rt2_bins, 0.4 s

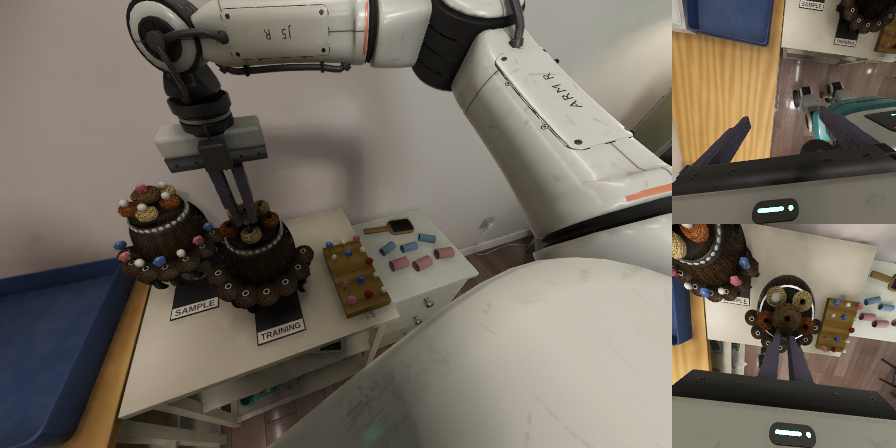R 487 -78 311, 0 0 -100, -26 -96 0, 14. L 208 309 512, 0 0 -100, 0 -100 0, 128. Base. Head -34 45. Camera 137 -45 600, 59 -39 -71, -56 -83 0

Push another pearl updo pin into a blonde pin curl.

0 127 129 110 128 128 128 254 128 128 128 128 128 128 0 128 128 128 128 128
